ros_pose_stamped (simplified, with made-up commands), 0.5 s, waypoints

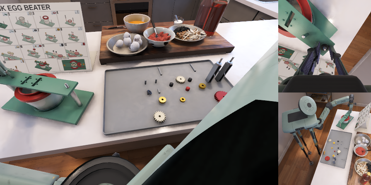R 788 126 144, 0 0 -100, 19 98 0, 28. Base. Head -40 50. Camera 215 -49 422, 49 -41 -77, -64 -76 0
pose: {position: {x: 0.7880, y: 0.1256, z: 0.1444}, orientation: {x: -0.097, y: -0.995, z: -0.002, w: 0.002}}
gripper: {position: 0.0280}
base: {forward: 0.0000, left: 0.0000, turn_left: 0.000}
head: {pan: -0.700, tilt: 0.881}

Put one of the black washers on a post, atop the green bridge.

pose: {position: {x: 0.7869, y: 0.1251, z: 0.1601}, orientation: {x: -0.098, y: -0.995, z: -0.001, w: 0.001}}
gripper: {position: 0.0338}
base: {forward: 0.0000, left: -0.0001, turn_left: 0.000}
